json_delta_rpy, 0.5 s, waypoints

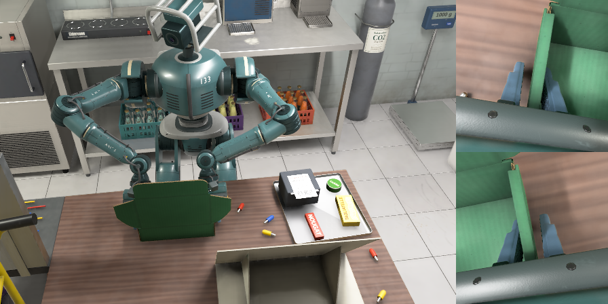R 532 -177 24, 53 -7 -85, 3 -99 10, 22. L 521 72 25, 53 9 -84, 0 -99 -11, 22. Base. Camera 1486 67 1132, -77 4 -64, 6 100 0

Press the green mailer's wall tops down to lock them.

{"right": {"position": {"x": 2.2, "y": 2.0, "z": -19.3}, "rotation": {"roll": 5.8, "pitch": -0.7, "yaw": -1.3}, "grip": 0.00}, "left": {"position": {"x": 1.1, "y": 1.0, "z": -20.5}, "rotation": {"roll": -6.0, "pitch": 0.1, "yaw": 0.7}, "grip": 0.00}, "base": {"forward": -0.2, "left": 0.0, "turn_left": 0.0}}
